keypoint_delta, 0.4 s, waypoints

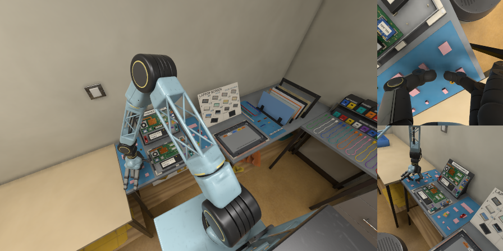R -331 910 444, -1 100 -7, -15 -7 -99, 15, tips 0 -20 158, 30 122 159, 0 18 160, -30 125 157. Base. Camera 936, 0 72 69, 100 0 0

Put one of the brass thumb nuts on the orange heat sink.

R457501469496500501505498491t500500500i500504496m500500500r500500500 B500500500
